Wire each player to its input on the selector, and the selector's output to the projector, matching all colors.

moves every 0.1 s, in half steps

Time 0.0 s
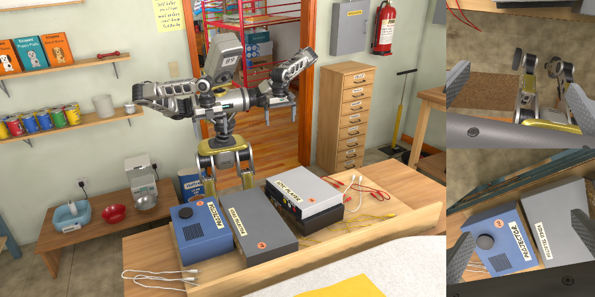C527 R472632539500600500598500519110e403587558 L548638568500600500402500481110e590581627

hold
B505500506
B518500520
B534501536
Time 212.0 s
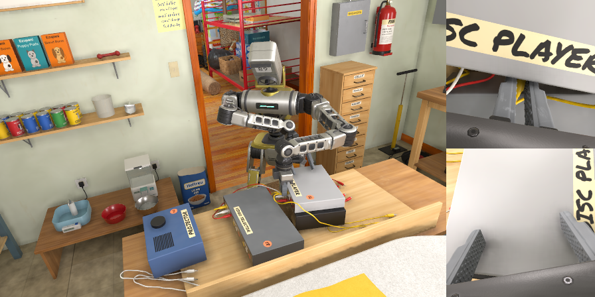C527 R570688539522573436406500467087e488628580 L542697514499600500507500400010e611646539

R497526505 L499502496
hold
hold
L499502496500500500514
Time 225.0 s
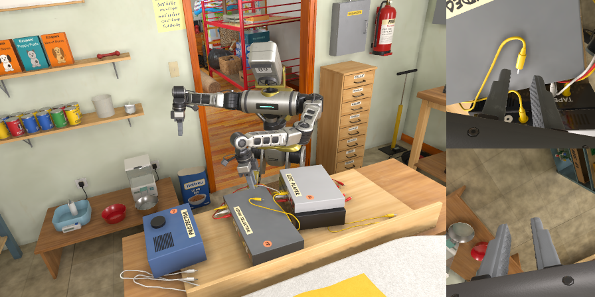C527 R425658604489599487508488401024e423633677 L511685515520598495527500596024e567641544

L500498500
L500500500
hold
L506498500500506500500e511488494
L517496501501520502500e531484486
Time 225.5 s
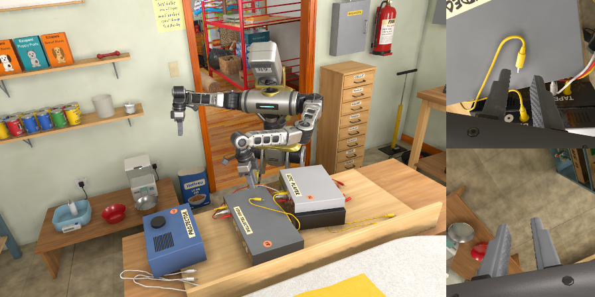C527 R425658604489599487508488401024e423633677 L512684515519598494530500595024e567640543

L536490501503538503500e558476477
L554486505505558503500e584476473
L566482508505570503500e598484477
L570482509508576504500e598494483
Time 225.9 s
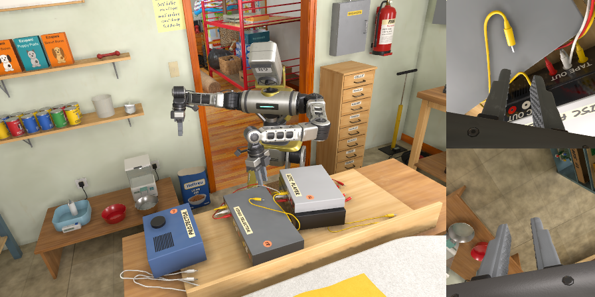C527 R425658604489599487508488401024e423633677 L521682516514598490562499578024e583636538

L572480508508578504500e596494490
L573480510509580501500
L573482510508580499500
L573482510508580498500
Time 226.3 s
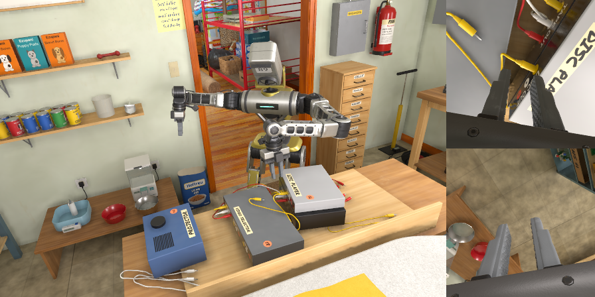C527 R425658604489599487508488401024e423633677 L539677518506599490597497524024e603635537

L573482510508580498500
L573480510508580498500
L573480510507578496500
L575480511506578494500
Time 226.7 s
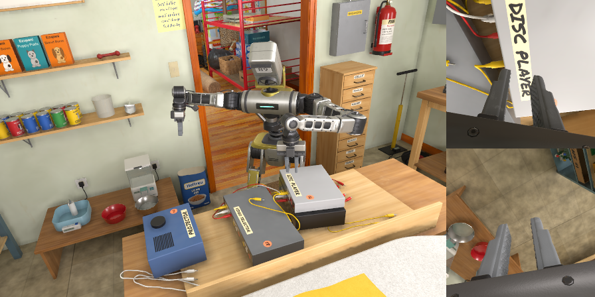C527 R425658604489599487508488401024e423633677 L554673520503600492594495466024e620634541

L575482511506580494500
L575482509504580492500
L575480509504580492500
L575480509502580493500
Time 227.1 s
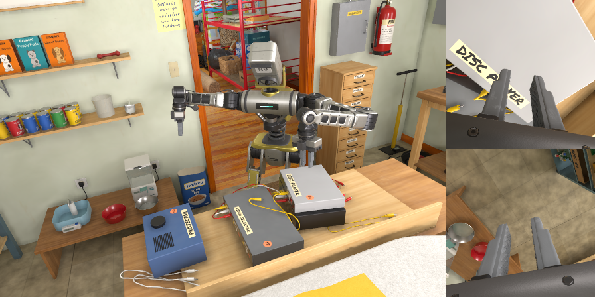C527 R425658604489599487508488401024e423633677 L571669522503600493559493420024e633634547

L575480509502580493500
L575480509501582491500
L574482507499582492500
L574482507498580492500
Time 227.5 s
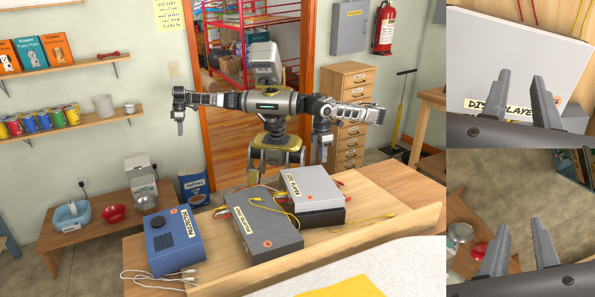C527 R425658604489599487508488401024e423633677 L586665524504599491504490401024e645633555

L574482507498580492500
L574480507496580493500
L572480508496580493500
L570482509496578493500
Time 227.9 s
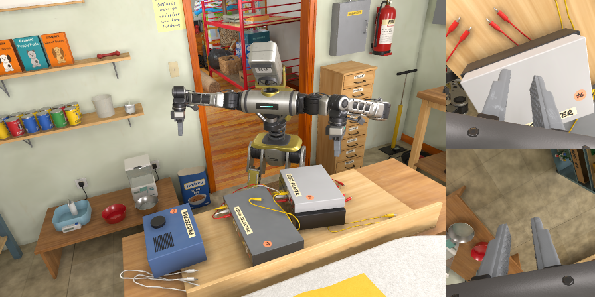C527 R425658604489599487508488401024e423633677 L602661526501599486448488415024e657633568

L559484506494566496500
L544488505497550497500
L526492502497530499500
hold
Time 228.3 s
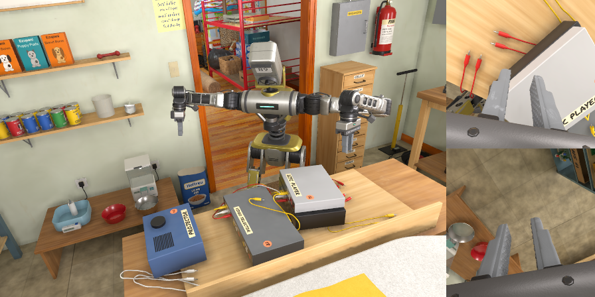C527 R425658604489599487508488401024e423633677 L610658527498598483424487436024e663634577

L502500499500504500500
hold
hold
hold
B500500503
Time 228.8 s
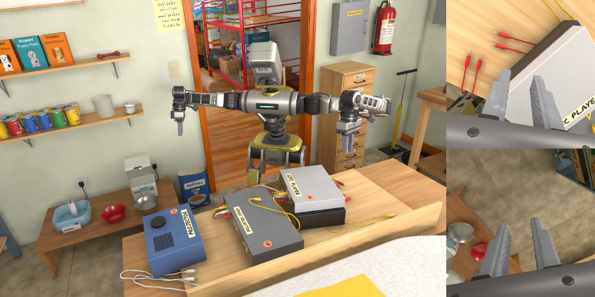C527 R425658604489599487508488401024e423633677 L610658527498599483424487437024e663634577

B500500513
B500500526
R501500497 L503500501500498500500 B500500540
B500500551
